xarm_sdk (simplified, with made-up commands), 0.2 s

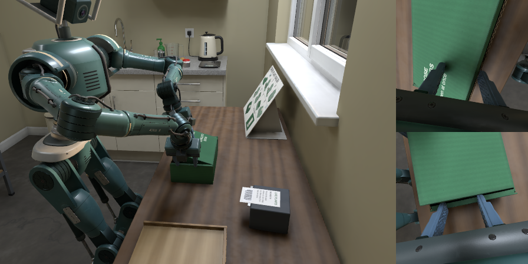R 461 -124 89, 1 48 -88, 100 -2 0, 54. L 430 25 109, 28 0 -96, -96 2 -28, 60. Base. Camera 619 -1022 618, -12 90 -41, 99 12 -2
right.set_servo_cartesian([461.4, -124.3, 89.0, 180.0, -28.5, 88.9])
right.set_gripper_position(416)
left.set_servo_cartesian([429.8, 25.1, 109.1, -163.7, 0.5, -90.9])
left.set_gripper_position(464)
base.move(0.0, 0.0, 0.0)

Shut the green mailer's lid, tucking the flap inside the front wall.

right.set_servo_cartesian([460.2, -123.0, 82.3, 179.6, -28.2, 89.4])
left.set_servo_cartesian([421.6, 25.1, 100.3, -167.7, 0.4, -90.9])
left.set_gripper_position(668)
base.move(-0.1, 0.0, 0.0)
